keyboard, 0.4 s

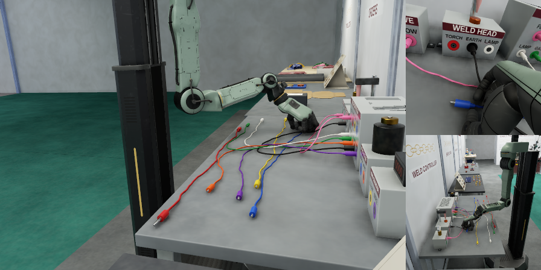R 409 366 1367, 23 93 28, 71 3 -70, 10, tips 22 35 129, 24 76 130, 8 52 89, -14 48 80. Base. Camera 364, -1 25 97, 100 5 0

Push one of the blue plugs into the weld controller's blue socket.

> x8 thumb 0 4 0 index 0 -6 1
